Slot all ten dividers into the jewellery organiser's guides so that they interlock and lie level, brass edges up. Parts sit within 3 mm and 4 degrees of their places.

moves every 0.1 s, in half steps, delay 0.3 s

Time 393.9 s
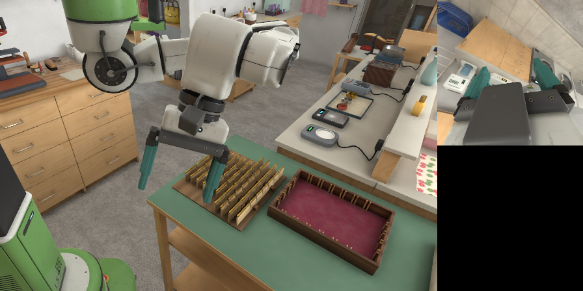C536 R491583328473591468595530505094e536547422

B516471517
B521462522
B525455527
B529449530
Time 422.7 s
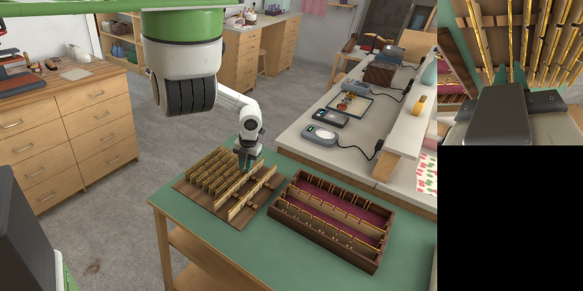C536 R533679457503600505417500555018e460580463

R498500501502502499500
hold
hold
R498514501
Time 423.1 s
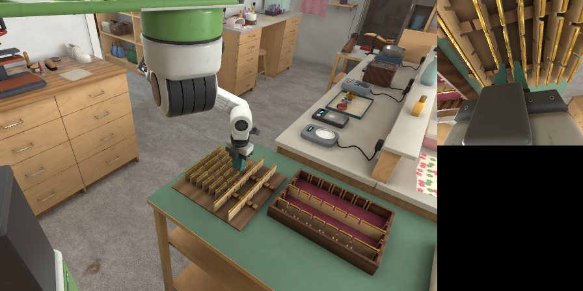C536 R530681459504600506420500561018e457579463

R498530504498500501500
R500540503
R501542502
R500534500
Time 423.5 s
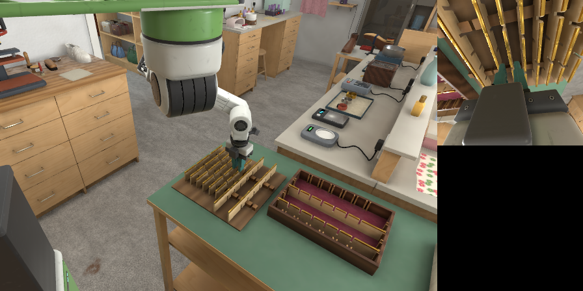C536 R530684460504600506420500561018e457581462

R500522500
R500510500
hold
hold
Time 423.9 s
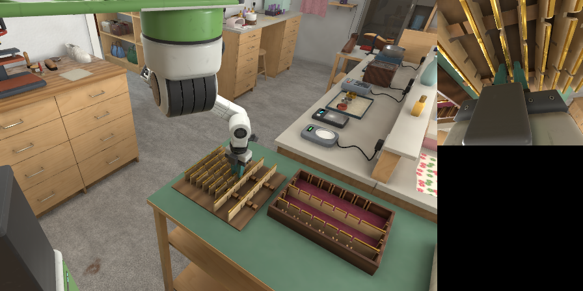C536 R530691460504600506420500561018e459585461

R502500499500500500482
hold
hold
hold
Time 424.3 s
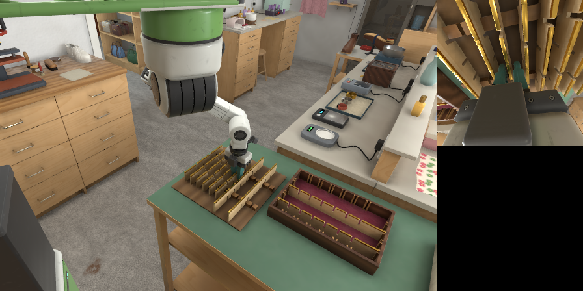C536 R530691460504600506420500561018e459586461

hold
hold
hold
hold
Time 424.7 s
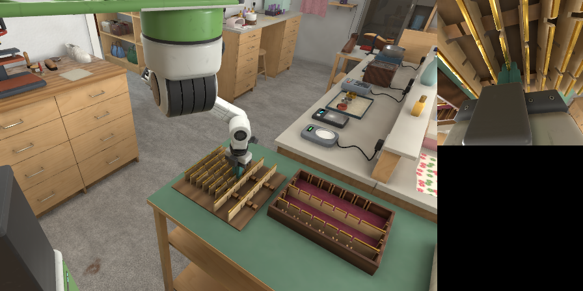C536 R530691460504600506420500561004e460586461

R499494498
R499474498
R498450501
R498424501
R502410499
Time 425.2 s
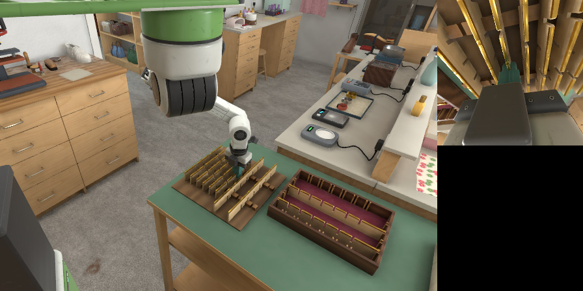C536 R530689460504600506420500561004e459584462

R510422493500492500500
R519446489500482500500
R530466481500472500500
R540476476500464500500
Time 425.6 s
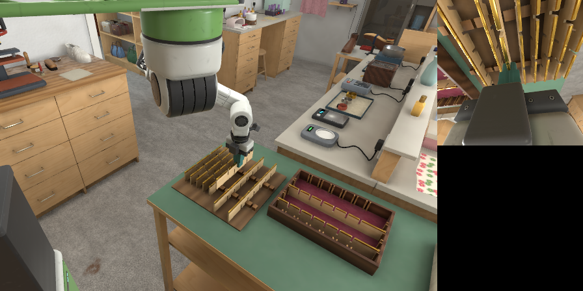C536 R531672459504600506418500557004e456574463

R543488474500460500500
R545496473500460500500
R545500473500460500500
R543500471500460500500
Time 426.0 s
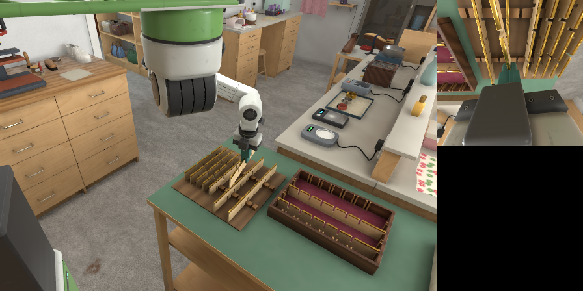C536 R538667455502600507407500538004e462576465

R542500472500460500500
R542500472500462500500
R545500473500460500500
R545500473500460500500
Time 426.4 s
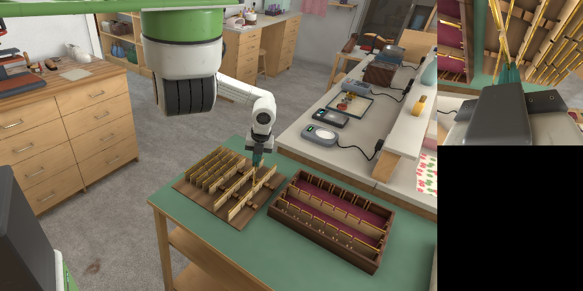C536 R547667449500600507400499509004e472582466

R545498473502460499500
R542498472500460497500
R542500472499460498500e548520495
R543500471500460500500e551522493
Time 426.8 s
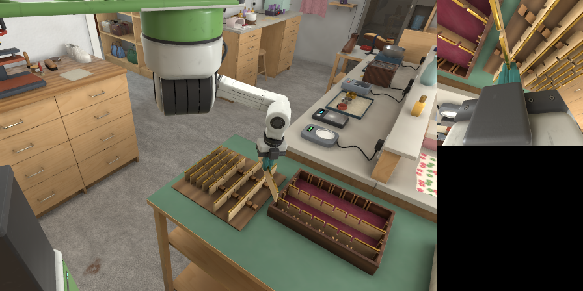C536 R557667443498600507402499480004e482589465

R545500473500460500500e552524490
R543498471500460500500
R542498472500462500500
R543500471499462498500
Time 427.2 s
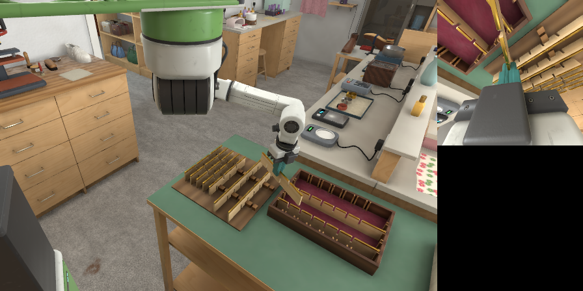C536 R566668437496600506412500452004e492594463

R545500473499460498500
R545500473502460499500
R543498471502460499500
R543498471500460500500
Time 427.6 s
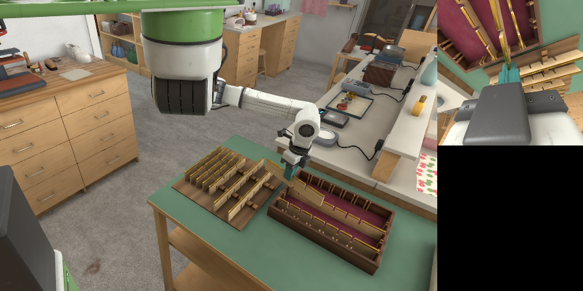C536 R575668432495600504430499429004e502599460

R543500471500460500500
R545500473500460500500
R543500471499460498500
R542498472499462498500e542508480
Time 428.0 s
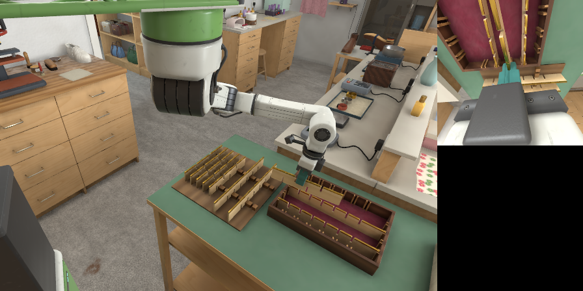C536 R584668426493600503454500411004e512603455

R542498472502462499500e544504478
R545498473502460499500e544506476
R543500471499460498500e542510472
R545500473499460498500e540508474
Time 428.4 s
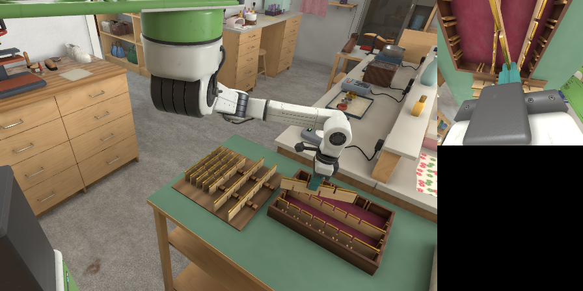C536 R594667420492600501481500402004e522605451

R545500473500460500500
R543500471500460500500
R543498471499462498500
R545498473500462497500
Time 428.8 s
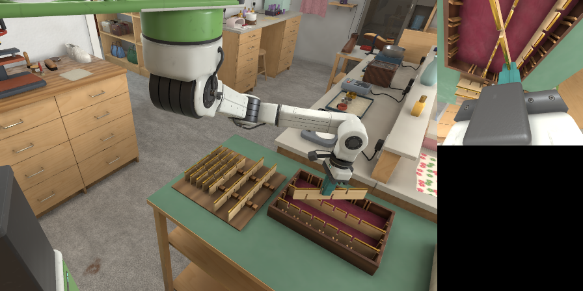C536 R603668414492600499511500401004e531607445

R545498473502460499500
R543500471500460500500
R543500471499460498500
R543500471499460498500
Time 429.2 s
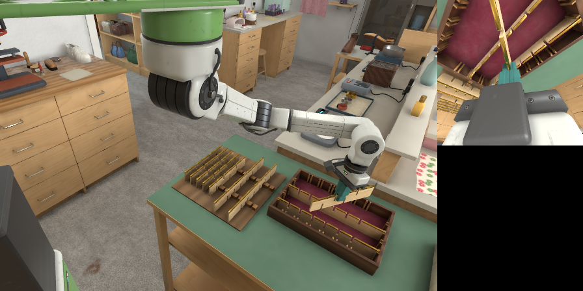C536 R612668408493600497539500408004e539608438

R543506471500460500500e538492468
R545514473500462500500e537492466
R538524478502468499500e530498466
R529530482500474497500e523504471
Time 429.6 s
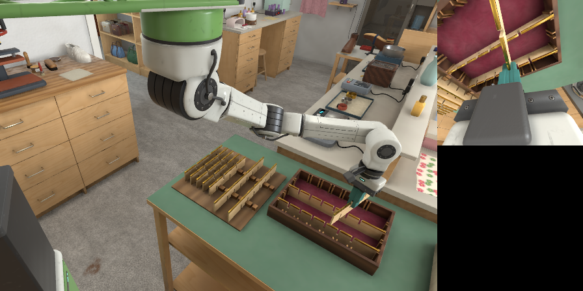C536 R622668402494600495564500423004e547607431

R519526486499482498500
R511520492500490500500
R505510496500496500500
R500504500
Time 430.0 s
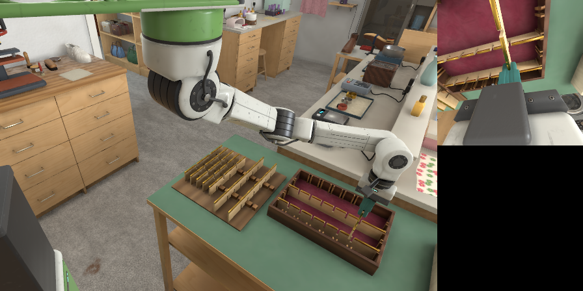C536 R628674398495600494578500438004e552607425

hold
hold
R499508498505500496500
R499516498508500494500
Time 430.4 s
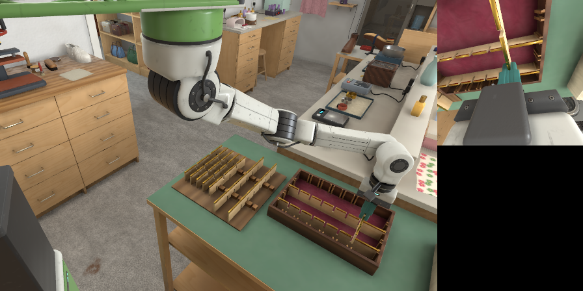C536 R629676398495600494579500439004e553607424

R499520498
R500516503
R497514500
R498512497
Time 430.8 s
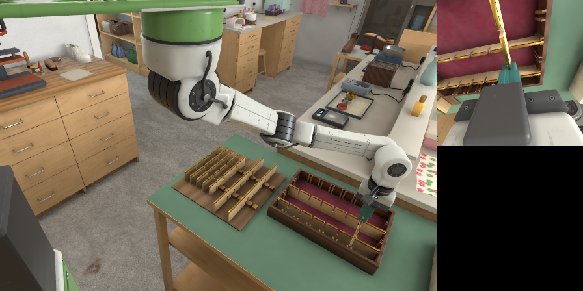C536 R629679397498600497579500439004e552609423

R498514497498500501500
R498516497497500502500
R500518500495500504500
R500520500495500504500
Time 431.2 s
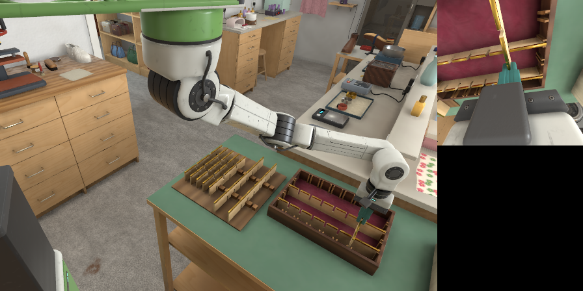C536 R628681397497600497579500439004e552610423

R500524500
R500528500
R500532500
R500534500
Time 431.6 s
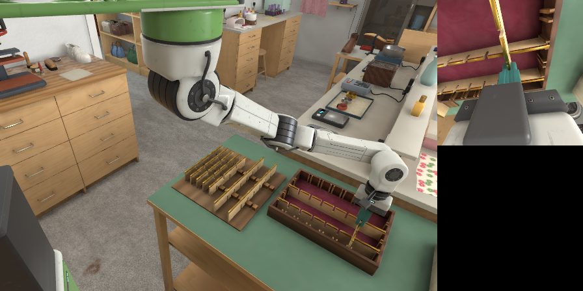C536 R629685398495600494579500439004e553610421

R499532498
R499528498
R499514498
R500504500
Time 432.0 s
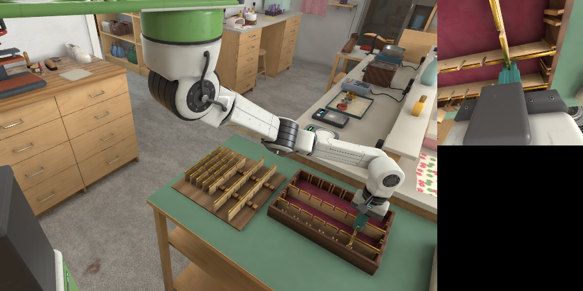C536 R629691398495600494580500439004e553612418

R500502500
hold
hold
R499502498500500500514
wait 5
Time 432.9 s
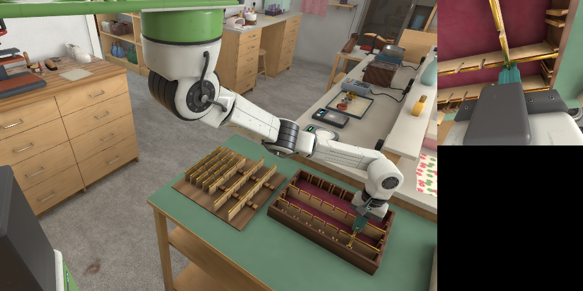C536 R629691398495600494580500439004e553612418

hold
hold
R500478500
R500442500
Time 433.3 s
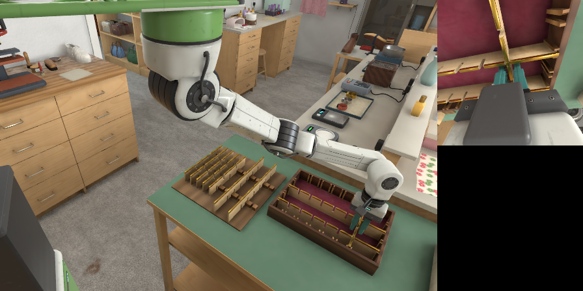C536 R629692397495600494580500439018e553612418

R490424507502500499500e485484541
R470432517503500498500e469492552
R445450530505500496500
R423468543506500495500
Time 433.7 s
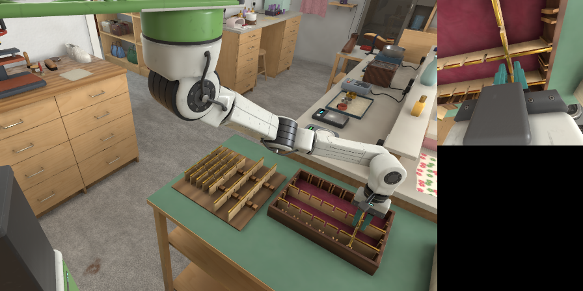C536 R628682398495600494579500439018e551610422

R409482551508500494500
R404492552510500493500e401526554
R404498552511500495500
R405500553511500495500
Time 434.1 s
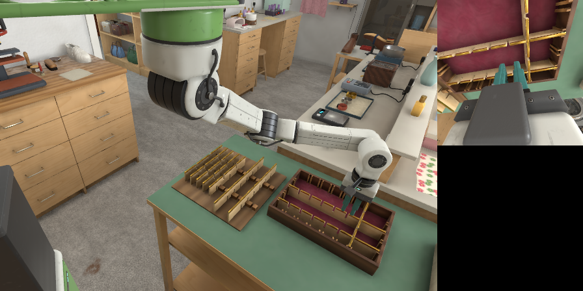C536 R613674406500600499579500439018e535614435

R405500553508500494500
R404500555508500494500e391510530
R403502553511500495500e389502528
R404500555511500495500e388496522
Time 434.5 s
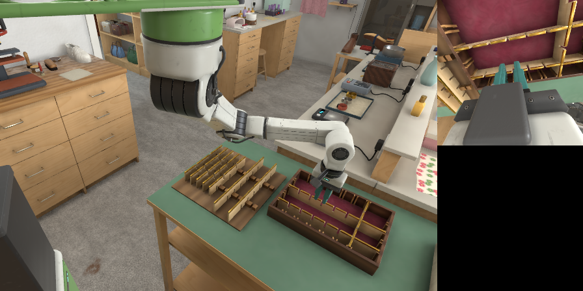C536 R593674417505600506579500439018e513619443

R405500553508500494500e386492516
R404500555508500494500e385484511
R405500553511500495500e383478505
R405500553511500495500e384472500
